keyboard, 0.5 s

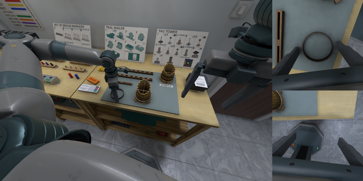R 250 276 193, 0 100 0, 93 0 -38, 128. L -134 496 401, 0 100 0, 14 0 -99, 115. Base. Camera 520, 0 76 65, 100 0 0

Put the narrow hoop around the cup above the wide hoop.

L> x32
